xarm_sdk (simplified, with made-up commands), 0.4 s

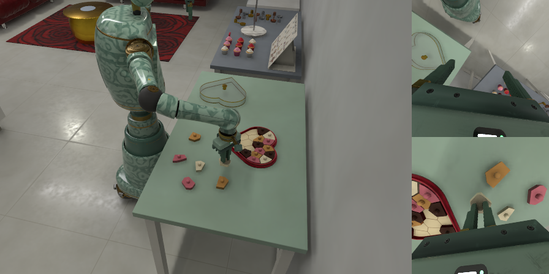R 369 -615 950, -2 0 -100, -87 -49 2, 13. L 334 299 1220, 0 0 -100, 0 100 0, 110. Base. Camera 149 -1448 1842, 12 73 -67, 99 -16 1
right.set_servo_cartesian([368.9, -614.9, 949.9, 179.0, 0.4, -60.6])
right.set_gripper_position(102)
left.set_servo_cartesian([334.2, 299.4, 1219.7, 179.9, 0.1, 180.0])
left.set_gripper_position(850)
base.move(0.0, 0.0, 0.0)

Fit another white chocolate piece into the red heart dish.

right.set_servo_cartesian([454.5, -549.8, 950.5, 179.2, 0.1, -66.9])
right.set_gripper_position(0)
left.set_servo_cartesian([334.1, 299.6, 1219.6, 179.9, 0.1, 180.0])
